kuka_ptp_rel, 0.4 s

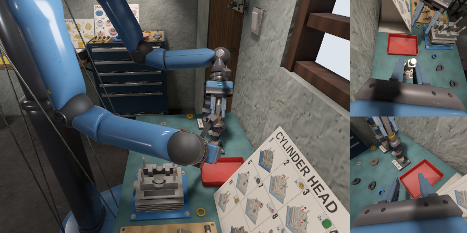R joints 25 -4 96 50 -88 95, 467 -209 129, 38 66 -64, 87 -50 0, 50. L joints -15 19 78 42 -90 100, 516 -54 164, -9 -66 -74, -99 14 0, 26. Torso joints 836. Base. Camera 365 -721 589, -1 84 -54, 100 -1 -2

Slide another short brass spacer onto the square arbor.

L: PTP_REL {A1 0.09, A2 0.18, A3 -2.61, A4 0.08, A5 1.76, A6 -1.68}
L: GRIP(42.7)
